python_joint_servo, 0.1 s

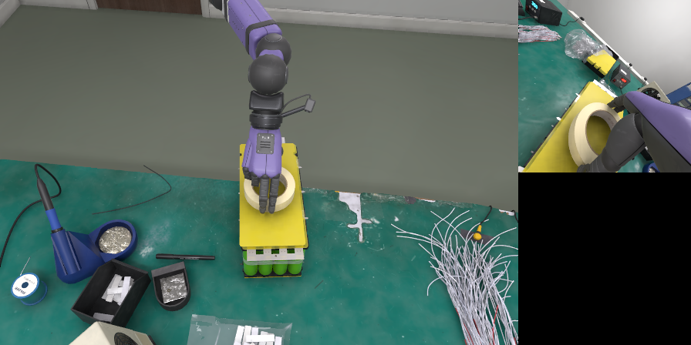R joints -31 17 79 33 -59 -6, 533 220 182, -1 0 -100, 100 5 -1, 93, tips 21 -10 121, 22 110 116, 3 107 122, -8 27 83, -17 28 73. Torso joints 442. Base. Camera 1039 248 883, -61 -6 -79, -11 99 1
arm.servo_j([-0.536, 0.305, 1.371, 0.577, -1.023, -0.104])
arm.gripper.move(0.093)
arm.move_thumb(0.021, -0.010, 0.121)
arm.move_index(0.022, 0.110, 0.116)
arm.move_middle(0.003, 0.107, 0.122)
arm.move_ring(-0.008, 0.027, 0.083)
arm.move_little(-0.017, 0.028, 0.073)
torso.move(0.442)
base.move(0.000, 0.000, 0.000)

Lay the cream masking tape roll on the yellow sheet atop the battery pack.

arm.servo_j([-0.535, 0.305, 1.365, 0.570, -1.018, -0.097])
arm.gripper.move(0.089)
arm.move_thumb(0.019, -0.002, 0.121)
arm.move_index(0.021, 0.102, 0.119)
arm.move_middle(0.004, 0.098, 0.124)
arm.move_ring(-0.008, 0.026, 0.082)
arm.move_little(-0.016, 0.028, 0.073)
